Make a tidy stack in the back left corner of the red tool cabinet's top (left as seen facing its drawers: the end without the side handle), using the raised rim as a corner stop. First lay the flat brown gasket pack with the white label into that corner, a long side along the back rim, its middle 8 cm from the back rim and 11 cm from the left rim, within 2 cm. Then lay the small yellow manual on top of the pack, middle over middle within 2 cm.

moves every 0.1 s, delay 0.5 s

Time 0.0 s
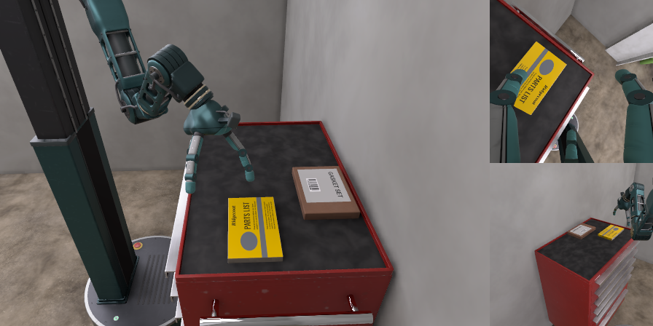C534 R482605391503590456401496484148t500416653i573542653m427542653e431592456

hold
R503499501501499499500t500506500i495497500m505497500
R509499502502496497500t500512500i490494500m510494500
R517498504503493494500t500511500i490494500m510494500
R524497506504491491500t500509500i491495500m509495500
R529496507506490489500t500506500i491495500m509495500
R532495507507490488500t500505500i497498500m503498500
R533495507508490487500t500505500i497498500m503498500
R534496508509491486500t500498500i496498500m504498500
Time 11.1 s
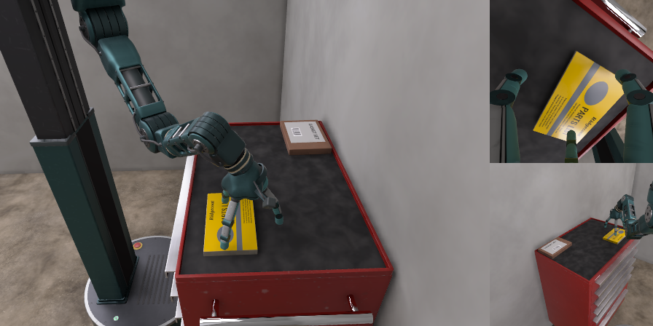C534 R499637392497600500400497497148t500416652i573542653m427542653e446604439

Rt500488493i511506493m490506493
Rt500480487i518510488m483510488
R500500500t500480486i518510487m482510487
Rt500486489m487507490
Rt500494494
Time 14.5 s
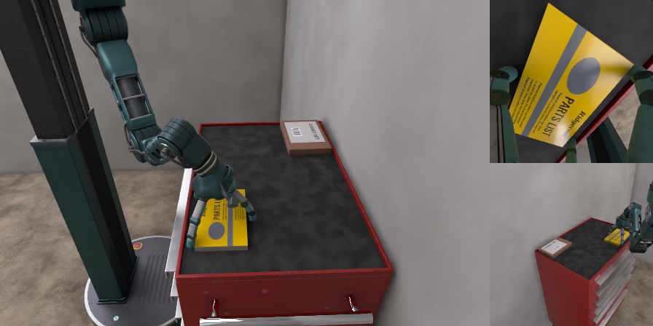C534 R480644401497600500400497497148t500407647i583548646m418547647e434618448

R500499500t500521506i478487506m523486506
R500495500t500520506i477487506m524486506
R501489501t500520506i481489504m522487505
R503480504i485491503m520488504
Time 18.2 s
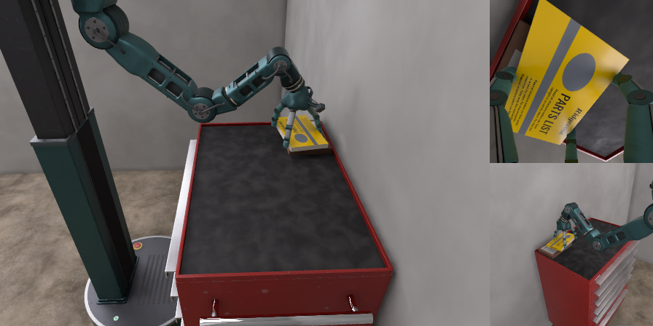C534 R540632489494600499402494481148t500406647i565538654m433539653e469607489

Rt499527508i498487502m508483503
Rt499527508i498487502m508483503
R500499500t499527508i498487502m508483503
R500500500t499519507i498491501m509491503
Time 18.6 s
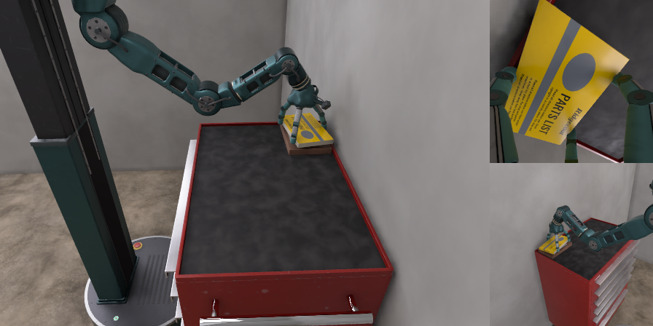C534 R546636498495600499402494480148t500406647i565538654m433539653e471604493

Rt500507503i500497501m502496501
Rt500499500i501500500m499500500
Rt500499500i501501500m499501500
Rt500499500i502501500m498501500
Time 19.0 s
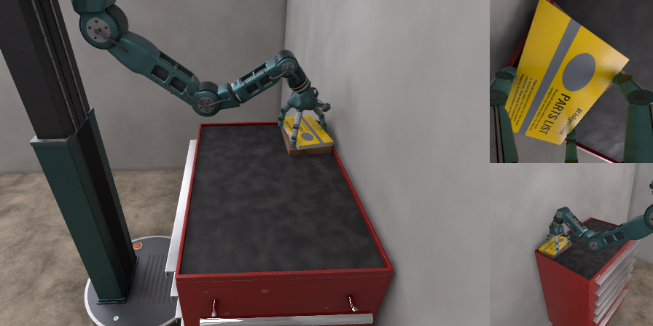C534 R546637498495600499402495480148t500406647i565538654m433539653e471605493

Ri503502500m498501500
Rt500499499i508504498m494504498
Rt500496497i513507494m488507494
Rt500495495i514508492m487507492
Rt500500498i510506493
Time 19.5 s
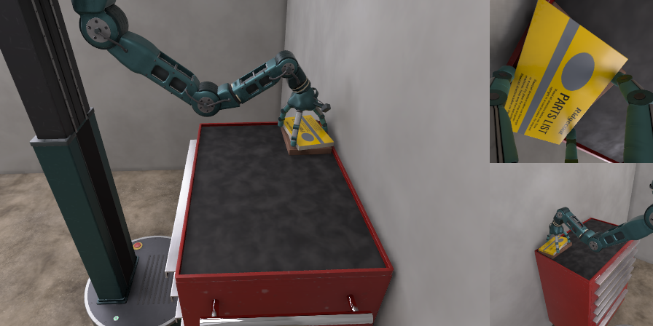C534 R546637498495600499402495480148t500403646i566538654m432539653e471605493

Rt500503501m495503496
hold
Rt500502502
hold
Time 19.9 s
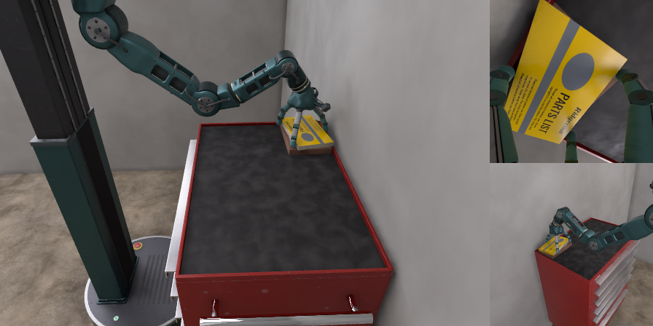C534 R546637498495600499402495480148t500400644i576544651m423544650e471605493

R500498500t500499499i502501498m498501498
R500493500
R500487500500499500500
R499483499501498498500
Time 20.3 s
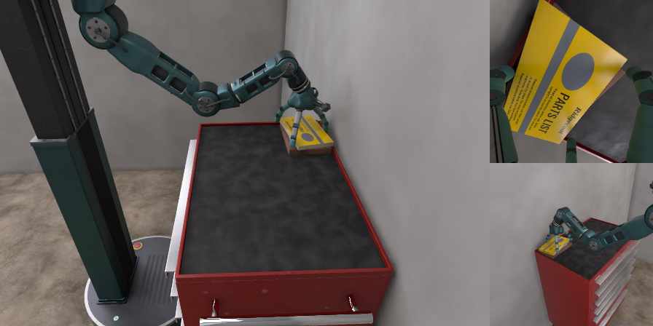C534 R546637498495600499402495480148t500402644i583548645m416548645e471605493

R497481499502497494500
R495481498503496490500
R494483498503495487500
R492484497504495485500
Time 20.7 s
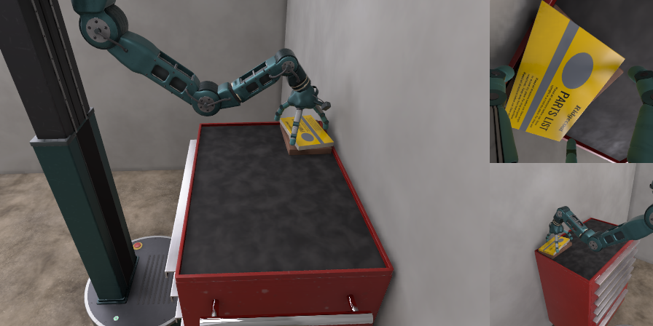C534 R546634498495600499402495479148t500401643i585549643m415549643e472604493

R491484497505495485500
R490485496505495485500
R488484495506496485500
R485482494506496485500
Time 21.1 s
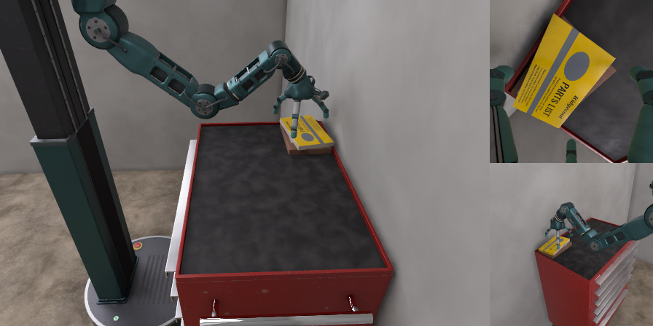C534 R544626497510600503404510473148t500401643i585549643m415549643e468608491

R482480493506496485500
R479477491505498487500
R477475490504499490500
R481480492503499494500
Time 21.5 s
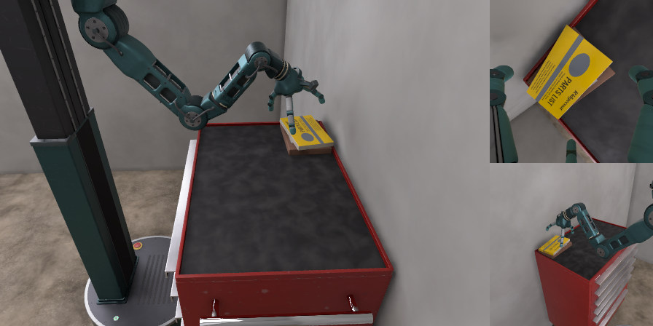C534 R541620496530595510410531469148t500401643i585549643m415549643e462615489

R487487495
R494493497
R499498499500500500500
hold
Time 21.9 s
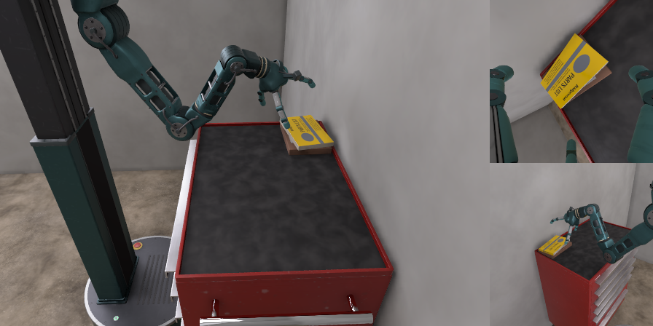C534 R532608492550584520422554469148t500401643i585549643m415549643e451622483

hold
hold
hold
R500500500
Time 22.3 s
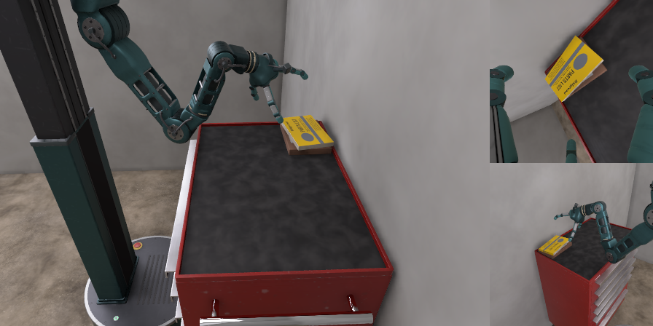C534 R529604491552583521423556469148t500401643i585549643m415549643e450622481

hold
hold
hold
hold
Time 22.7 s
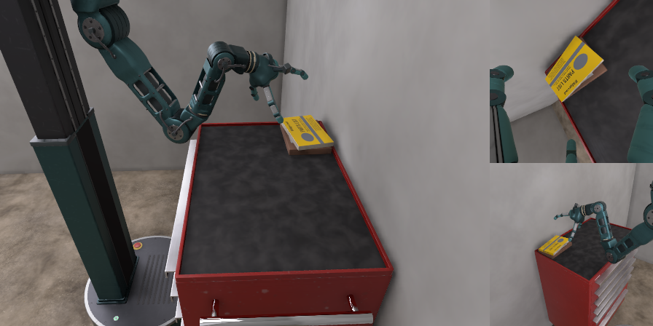C534 R528605491552583521423556469148t500401643i585549643m415549643e450622481

hold
hold
hold
hold
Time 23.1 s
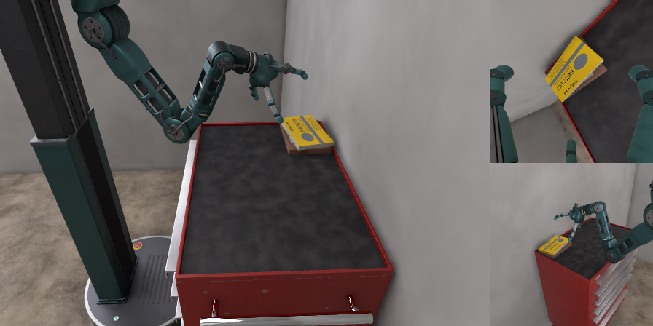C534 R528605491552583521423556469148t500401643i585549643m415549643e450622481

done
